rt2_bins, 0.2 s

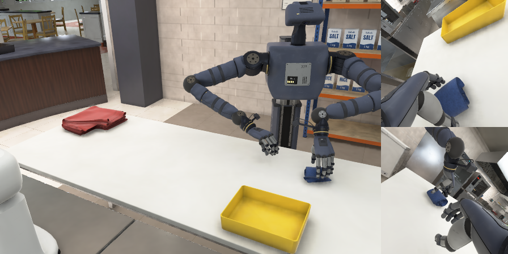R 410 -146 57, 31 35 -88, 59 65 47, 38, tips 15 20 124, 21 73 126, 4 73 125, -13 74 122, -28 76 109. L 533 29 51, -7 -1 -100, -100 -3 7, 90, tips 15 6 125, 21 -99 126, 3 -99 126, -13 -99 122, -28 -99 105. Base. Camera 1762 -345 783, -91 -12 -41, -11 99 -4

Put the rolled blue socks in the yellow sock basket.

0 128 128 128 128 128 128 153 128 128 128 128 128 128 128 128 128 128 128 128 128 128 128 127 128 121 128 125 128 17 128 128 128 128 128 128 128 128 128 128 128 128 128 128 128 128 128 128
